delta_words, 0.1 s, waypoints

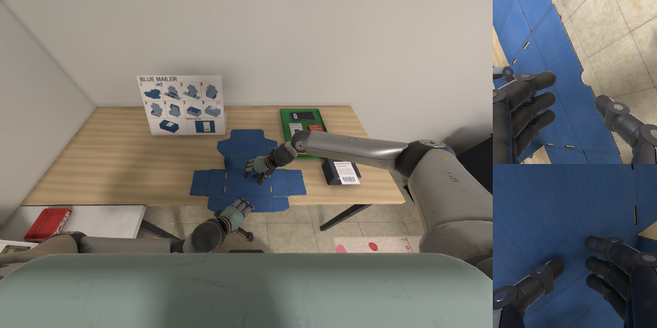R 25 667 392, -48 86 15, -83 -50 24, 21, tips 0 -20 144, 23 19 147, 0 19 147, -23 19 147. L -12 643 203, 40 75 52, -46 66 -60, 40, tips 0 30 145, 23 -28 146, 0 -28 146, -23 -28 146. Base. Head 0 56. Camera 696, 0 83 56, 100 0 0

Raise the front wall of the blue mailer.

R right 1 down 11 open 1t500499501i500500500m500500500r500500500 L right 1 down 40 away 5 tipaway 1 cw 4 open 1t500500500i500500500m500500500r500500500 B500500500 E496499
